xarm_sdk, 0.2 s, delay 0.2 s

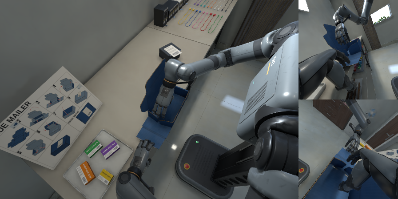R 413 68 904, -1 -2 -100, -1 100 -2, 73, tips 17 2 124, 28 92 125, 6 92 125, -17 92 121. L 381 280 814, -5 -51 -86, -37 81 -46, 63, tips 17 -7 124, 27 -86 125, 6 -86 124, -16 -86 121. Base. Camera 270 418 1565, 31 -45 -84, -85 -52 -4
right.set_servo_cartesian([412.5, 67.8, 904.0, -178.8, -0.7, -179.2])
right.set_gripper_position(647)
right.move_thumb(16.8, 2.1, 123.6)
right.move_index(27.7, 91.6, 124.6)
right.move_middle(5.6, 91.9, 124.8)
right.move_ring(-16.6, 91.7, 121.2)
left.set_servo_cartesian([381.3, 280.4, 813.8, -151.6, -13.1, -162.5])
left.set_gripper_position(555)
left.move_thumb(16.7, -6.7, 123.8)
left.move_index(27.1, -85.9, 124.8)
left.move_middle(5.6, -85.9, 124.5)
left.move_ring(-16.1, -86.2, 121.1)
base.move(0.0, 0.0, 0.0)

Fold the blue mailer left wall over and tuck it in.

right.set_servo_cartesian([411.1, 119.4, 889.3, -180.1, -0.6, -179.1])
right.set_gripper_position(645)
right.move_thumb(16.9, 2.2, 123.6)
right.move_index(27.1, 91.5, 125.3)
right.move_middle(5.6, 91.8, 124.9)
right.move_ring(-16.6, 91.8, 121.2)
left.set_servo_cartesian([380.9, 280.3, 795.9, -151.6, -12.9, -162.4])
left.set_gripper_position(556)
left.move_thumb(16.8, -6.9, 123.8)
left.move_index(27.2, -85.7, 124.8)
left.move_middle(5.6, -86.4, 124.5)
left.move_ring(-16.6, -86.1, 121.2)
